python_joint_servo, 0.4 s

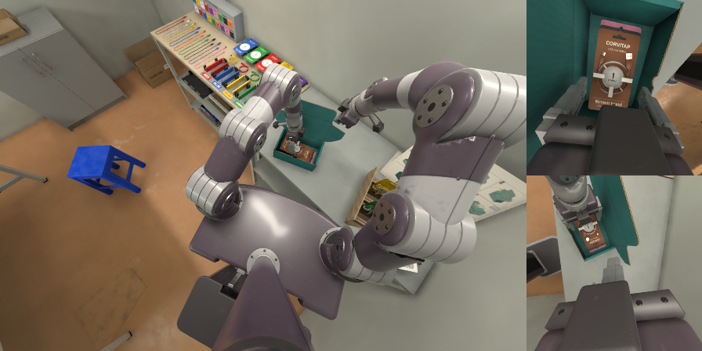R joints -10 18 24 95 23 24 -90, 520 -70 338, 32 22 -92, 94 -19 28, 0. L joints -10 65 8 82 -151 -25 73, 512 60 103, 1 -21 -98, -100 1 -2, 94. Torso joints 906. Base. Camera -5 22 895, 33 14 -93, 39 -92 0
right.servo_j([-0.178, 0.308, 0.412, 1.656, 0.395, 0.426, -1.567])
right.gripper.move(0.000)
left.servo_j([-0.179, 1.127, 0.140, 1.427, -2.635, -0.440, 1.282])
left.gripper.move(0.094)
torso.move(0.906)
base.move(0.000, 0.000, 0.000)

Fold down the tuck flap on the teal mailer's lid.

right.servo_j([-0.309, 0.287, 0.398, 1.714, -0.147, 0.216, -0.981])
left.servo_j([-0.086, 0.927, 0.148, 1.562, -2.554, -0.543, 1.136])
